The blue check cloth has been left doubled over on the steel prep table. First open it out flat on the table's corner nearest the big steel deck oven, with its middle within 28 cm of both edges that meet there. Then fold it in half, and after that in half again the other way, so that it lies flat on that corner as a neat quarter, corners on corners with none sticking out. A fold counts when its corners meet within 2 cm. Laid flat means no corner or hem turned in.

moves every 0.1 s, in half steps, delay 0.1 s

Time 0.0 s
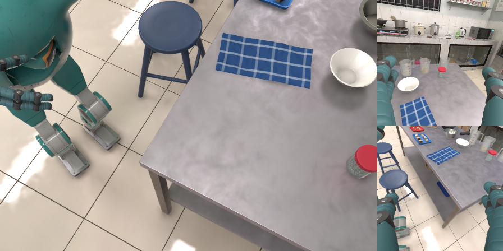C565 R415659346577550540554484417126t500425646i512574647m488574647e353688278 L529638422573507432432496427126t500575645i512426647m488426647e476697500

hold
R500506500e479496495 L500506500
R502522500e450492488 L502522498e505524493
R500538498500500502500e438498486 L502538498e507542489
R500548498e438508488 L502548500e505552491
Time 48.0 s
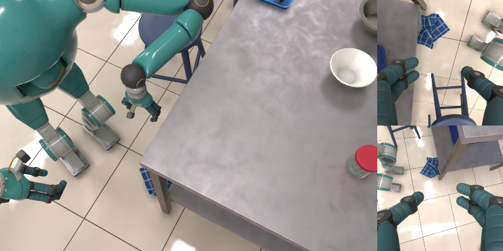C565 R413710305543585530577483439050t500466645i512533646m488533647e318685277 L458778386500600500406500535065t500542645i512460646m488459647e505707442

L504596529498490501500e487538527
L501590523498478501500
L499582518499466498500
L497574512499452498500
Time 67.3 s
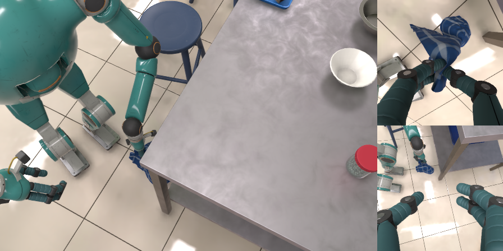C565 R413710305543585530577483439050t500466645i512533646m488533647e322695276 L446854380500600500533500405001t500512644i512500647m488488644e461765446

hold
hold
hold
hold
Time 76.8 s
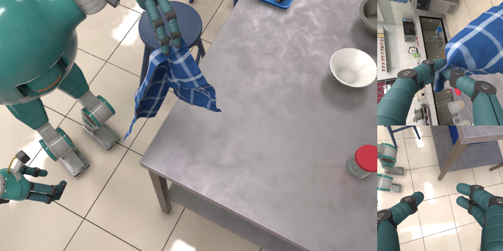C565 R413710305543585530577483439050t500466645i512533646m488533647e322695276 L488638352538541417483591537000t500511644i512500647m488488644e499657453

E553382
E558370
E557372
E549390
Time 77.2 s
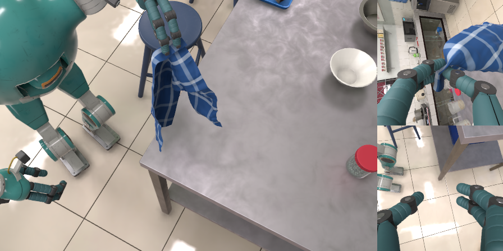C565 R413710305543585530577483439050t500466645i512533646m488533647e322695276 L488638352538541417483591537000t500511644i512500647m488488644e499657453

E534422
hold
hold
hold
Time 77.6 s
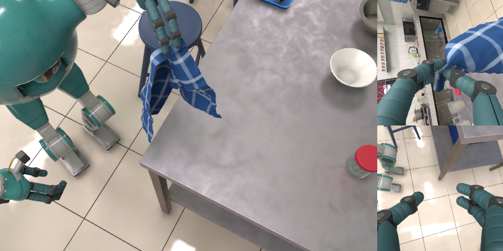C565 R413710305543585530577483439050t500466645i512533646m488533647e322695276 L488638352538541417483591537000t500511644i512500647m488488644e499657453

hold
hold
hold
hold
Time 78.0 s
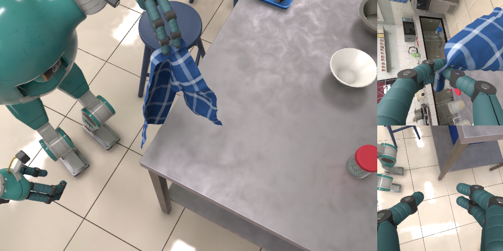C565 R413710305543585530577483439050t500466645i512533646m488533647e322695276 L488638352538541417483591537000t500511644i512500647m488488644e499657453

hold
hold
hold
hold
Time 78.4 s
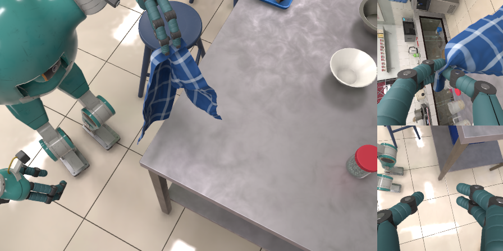C565 R413710305543585530577483439050t500466645i512533646m488533647e322695276 L488638352538541417483591537000t500511644i512500647m488488644e499657453

hold
hold
hold
hold
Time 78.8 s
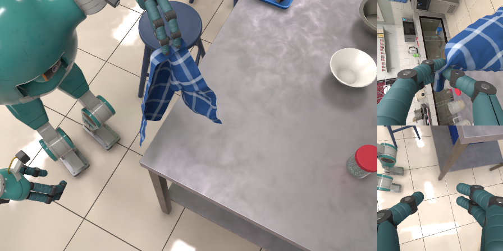C565 R413710305543585530577483439050t500466645i512533646m488533647e322695276 L488638352538541417483591537000t500511644i512500647m488488644e499657453

hold
hold
hold
hold
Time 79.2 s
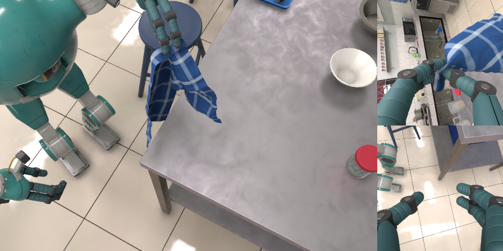C565 R413710305543585530577483439050t500466645i512533646m488533647e322695276 L488638352538541417483591537000t500511644i512500647m488488644e499657453

hold
hold
hold
hold
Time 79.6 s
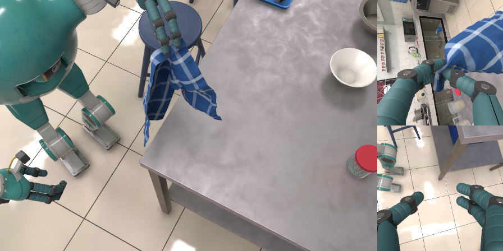C565 R413710305543585530577483439050t500466645i512533646m488533647e322695276 L488638352538541417483591537000t500511644i512500647m488488644e499657453

hold
hold
hold
hold
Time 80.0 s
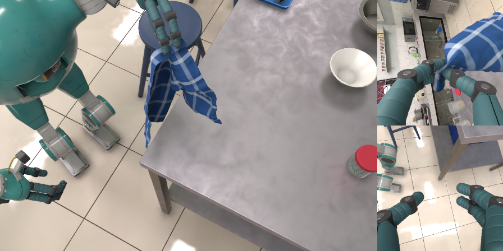C565 R413710305543585530577483439050t500466645i512533646m488533647e322695276 L488638352538541417483591537000t500511644i512500647m488488644e499657453

hold
hold
hold
hold
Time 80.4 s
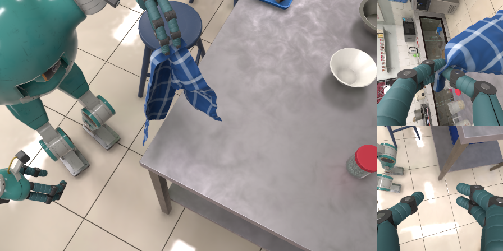C565 R413710305543585530577483439050t500466645i512533646m488533647e322695276 L488638352538541417483591537000t500511644i512500647m488488644e499657453

hold
hold
hold
hold
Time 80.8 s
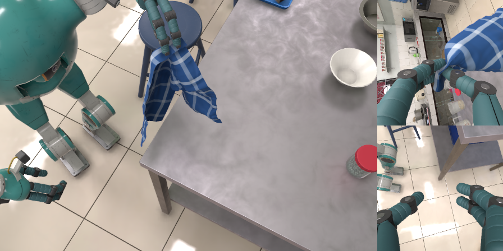C565 R413710305543585530577483439050t500466645i512533646m488533647e322695276 L488638352538541417483591537000t500511644i512500647m488488644e499657453

hold
hold
hold
hold
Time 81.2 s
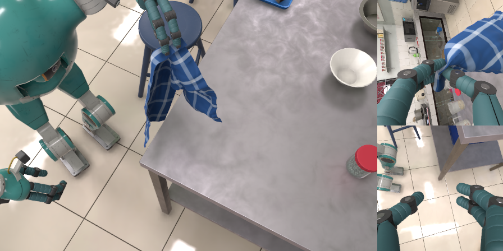C565 R413710305543585530577483439050t500466645i512533646m488533647e322695276 L488638352538541417483591537000t500511644i512500647m488488644e499657453

hold
R512494502504498498500
R528486504507498497500
R550474505512496497500
